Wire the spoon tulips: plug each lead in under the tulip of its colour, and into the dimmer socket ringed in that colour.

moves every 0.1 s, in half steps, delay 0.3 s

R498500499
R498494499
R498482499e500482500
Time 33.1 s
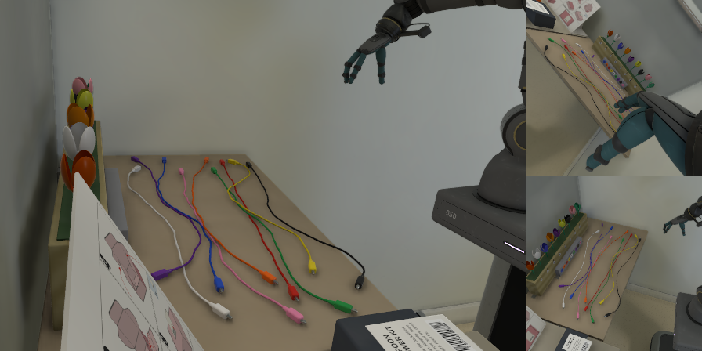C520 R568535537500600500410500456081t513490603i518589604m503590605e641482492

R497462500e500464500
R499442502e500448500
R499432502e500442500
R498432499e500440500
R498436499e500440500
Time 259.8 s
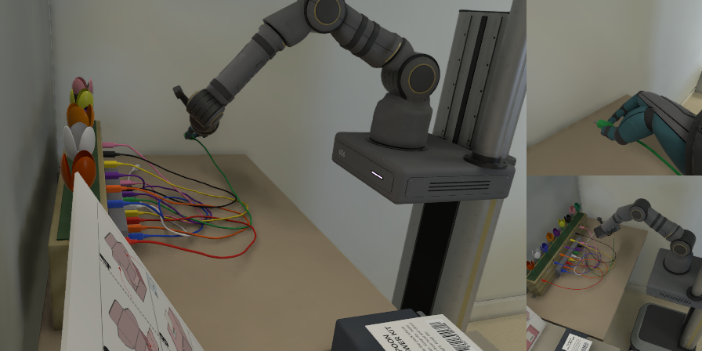C520 R462580536439565546560500580001t515531604i513550605m505538553e531498507

R376496468500418500500t501518492i503482492
R379508471499420502500t502520491i504480491
R394520475499426502500
R413532480499436502500
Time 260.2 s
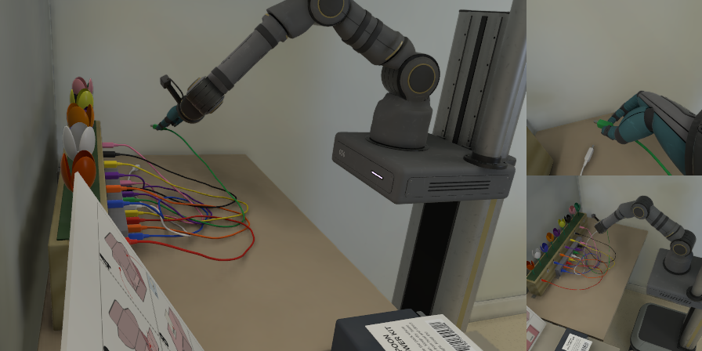C520 R444575531426565517522500598000t515531604i513550605m505538553e533495509

R437536485500450500500
R459532490500464500500
R477522497500478500500
R488512498t500516493i503483493
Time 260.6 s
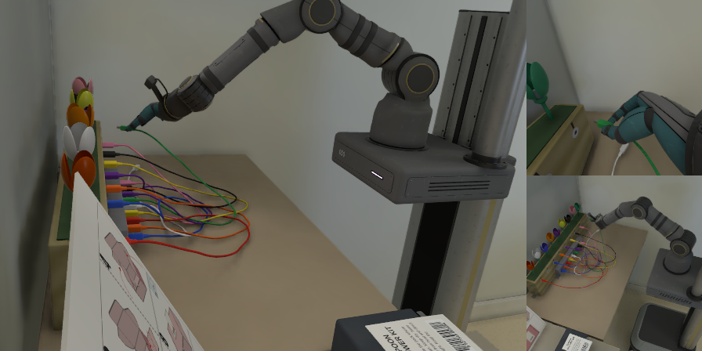C520 R427576525425565487483500599000t515532604i513550605m505538553e530500512

Rt499510496i502489496
Rt499508497i502491497
hold
hold
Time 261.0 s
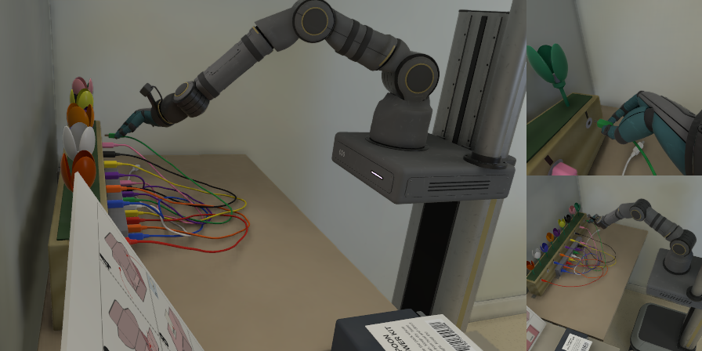C520 R422581524428565476468500595000t515532604i513550605m505538553e528504513

R497498500498494499500t499510497i501490497
R494498501500488497500t500510497
R493496499501486496500
R493498499503488497500
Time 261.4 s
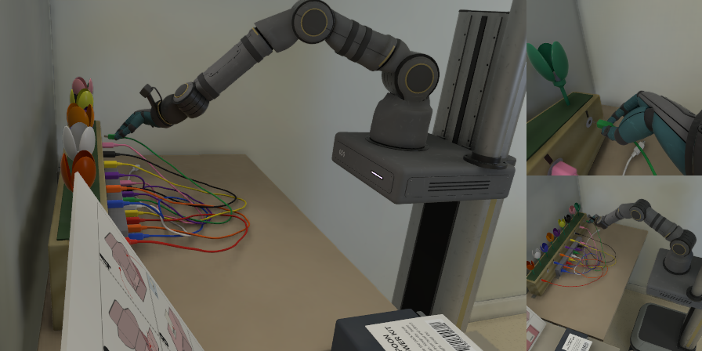C520 R422581523428565475467500595001t514531604i514550605m505538553e527505513

R491498498501492498500
R488498495
R487498494
R487498494
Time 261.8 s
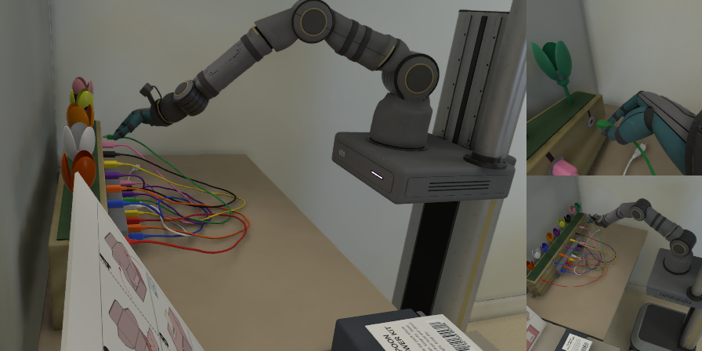C520 R421581523431566471462500593001t514531604i513550605m505538553e527504514

hold
R493500496t501511496i502488496
Rt501514495i503486494
Rt501516494i503484493
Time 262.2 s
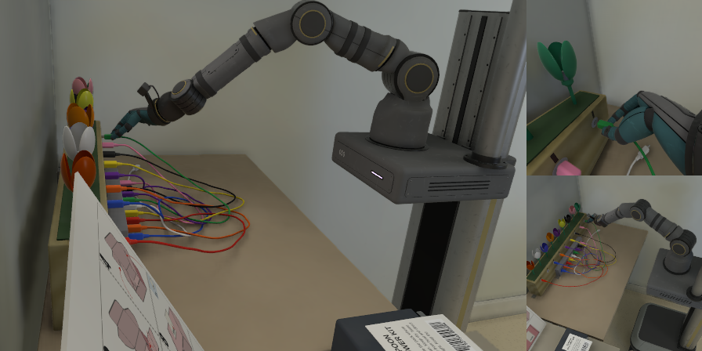C520 R419581523431566470461500592001t514531604i513550605m505538553e527506514

Rt501518493i503482492
Rt502521491i503480491
Rt502522490i504479490
R495500496t502521491i504480491
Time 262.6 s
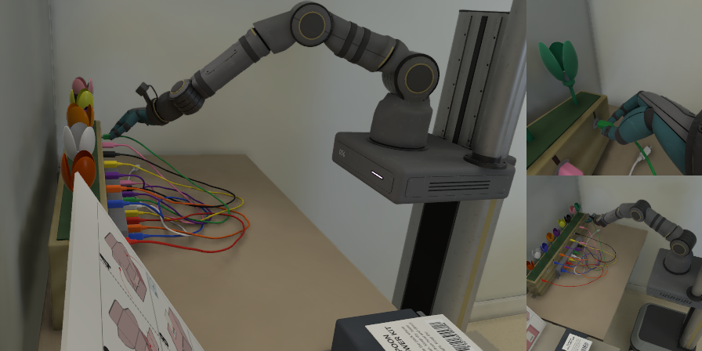C520 R419581522431566470461500592000t514531604i514549605m505538553e527506514

R492500494t502520492i503481492
R489500491t502519492
R489500488i503482492
R487500487t502518493
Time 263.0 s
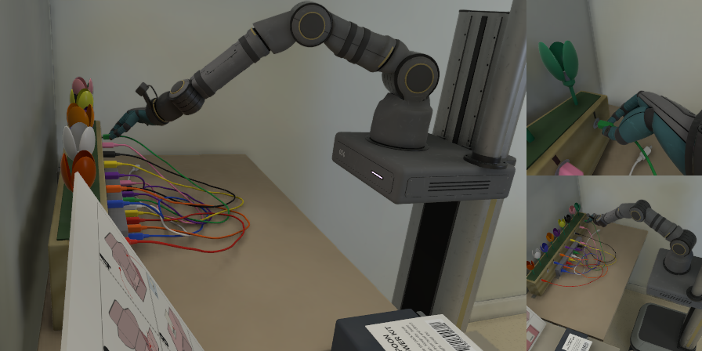C520 R419581522431566470461500592000t514531604i513549605m505538553e527506514

R487500487
hold
R489498485t504519492
Rt506519492
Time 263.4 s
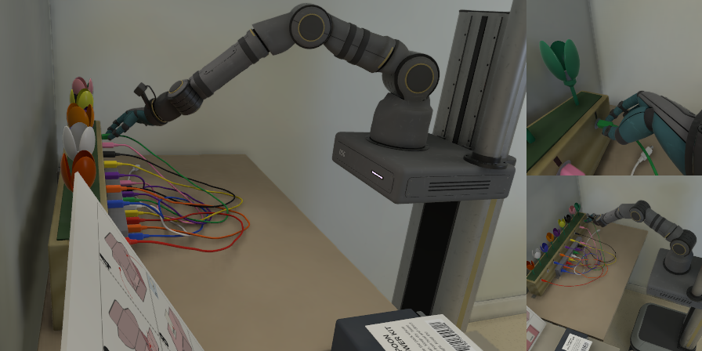C520 R418581522431566471461500592000t513531604i520549605m505538553e526507514

hold
Rt508519492
hold
Rt510520492i495484493
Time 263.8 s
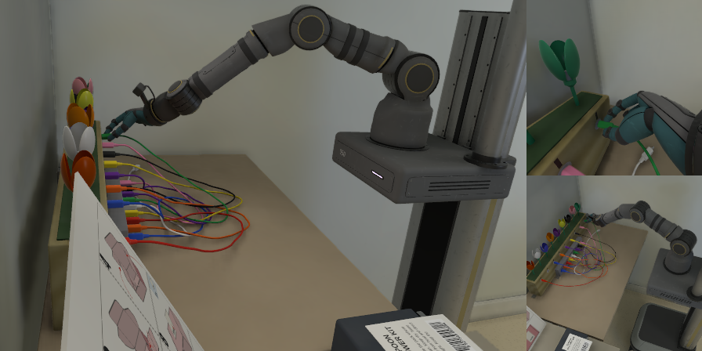C520 R417581522431566471462500592000t511530604i522546604m505538553e526508514

R489500485t503519493i495487495
R487502484
hold
hold
hold
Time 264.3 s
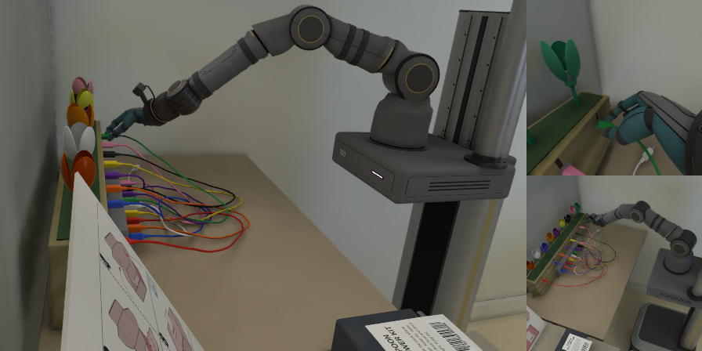C520 R417581522431566471461500592000t511530604i518547604m505538553e526508514

hold
Rt505518493i499484493
hold
R493504489t503510497i501491497
R499506492t501501500i503498500
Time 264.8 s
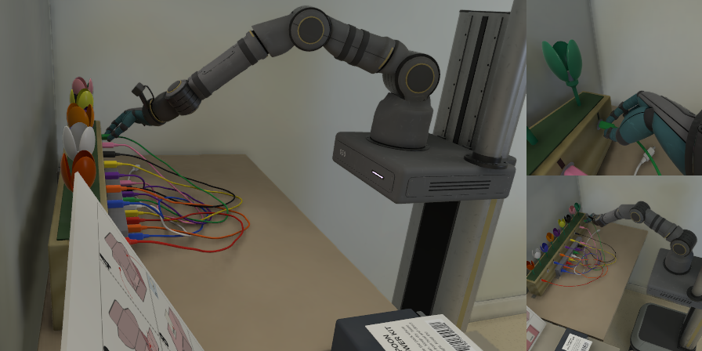C520 R417581522431566471461500592000t509530604i517548605m505538553e526509514

R504506493t501499500i503500500
R505504494t500499500i501501500
R509498495500496497500t500498500i501501500
R514482499501494498500t500497500i501502500
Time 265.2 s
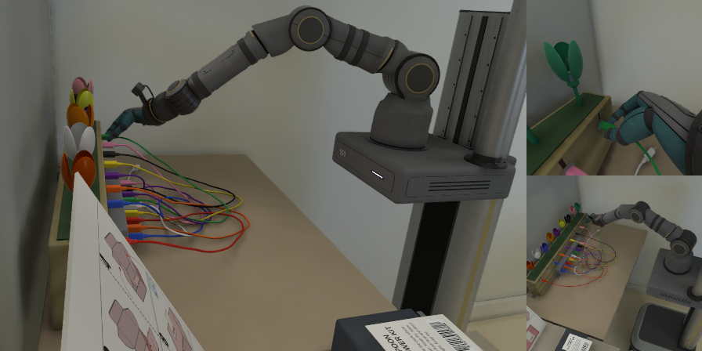C520 R417581522431566471461500592001t509530604i515549605m505538553e526509514

R516470503504486495500t500496500i501502500
R515460507511474493500i501502500
R517458511515462489500i501501500
R516462515520454485500t502498500i499501500m500499504
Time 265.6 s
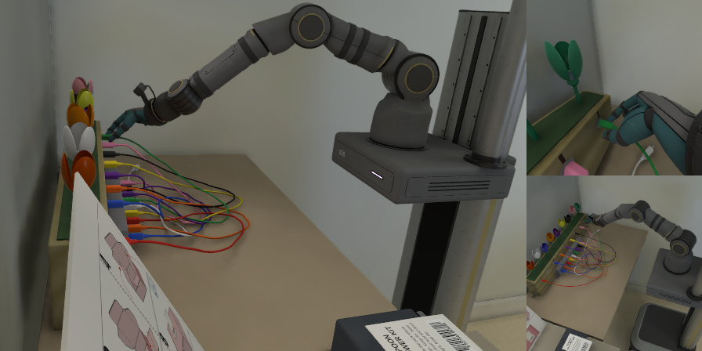C520 R418580521432567470460500592005t509528605i516552605m505538553e527507514

R521466522523448485500i497500500m500500505
R524474530525446485500t503499500i498501500m500500505
R530478540528444484500i498501500m500500505
R531484544530444483500i498501500m500499504
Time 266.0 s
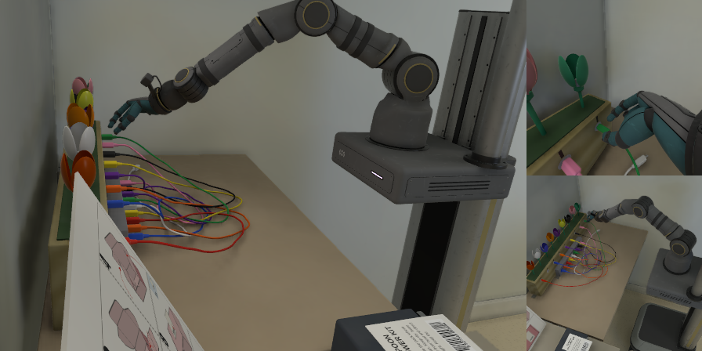C520 R420575522440571464446497584009t510525604i517554605m505538553e529500516

R530490545531444481500m500499504
R524496543534446481500
R517506540535450479500
R509518533538452479500
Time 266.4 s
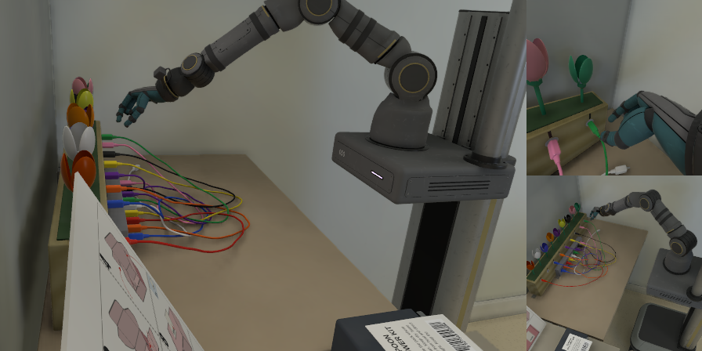C520 R425572527457581460424492565010t512524604i514555605m505537560e532495527

R504538524540458476500
R500562513543462473500
R497584503543470473500
R497600495535478477500
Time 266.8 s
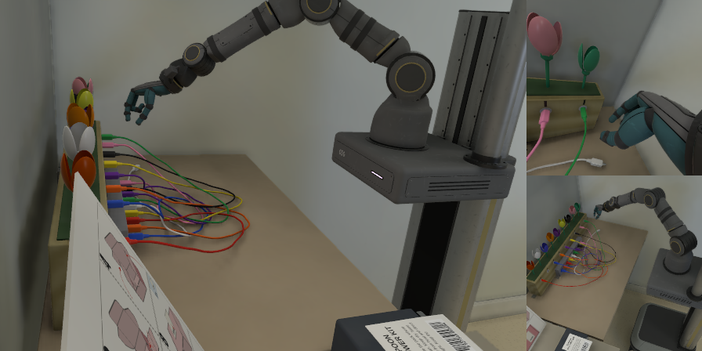C520 R429572533476591467409491541010t512524604i513555605m505536562e533495533

R498598490525486485500
R499580492516492490500
R501556493
R500530497504498498500
